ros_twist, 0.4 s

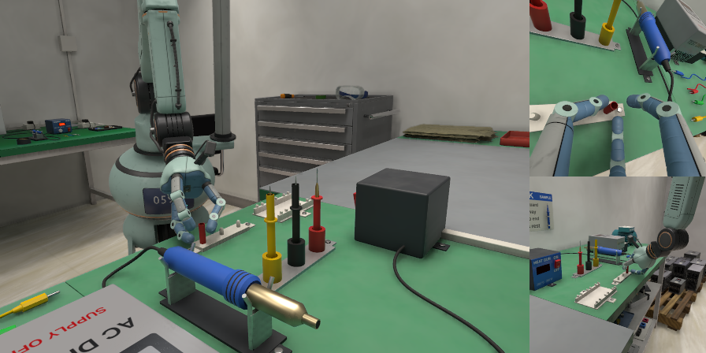R 507 4 37, 80 1 -60, 1 -100 0, 31, tips 0 -23 147, 21 12 146, -21 12 146. Base. Camera 1110 -83 288, -91 33 -26, 35 94 -3

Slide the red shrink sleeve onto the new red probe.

twist: {linear: {x: 0.000, y: 0.000, z: 0.000}, angular: {x: 0.00, y: 0.00, z: 0.00}}
gripper: {position: 0.019}
thumb: {thumb_x: 0.000, thumb_y: 0.021, thumb_z: 0.000}
index: {index_x: -0.014, index_y: -0.006, index_z: 0.000}
middle: {middle_x: 0.016, middle_y: -0.008, middle_z: 0.000}
cmd_vel: {linear: {x: 0.000, y: 0.000}, angular: {z: 0.000}}
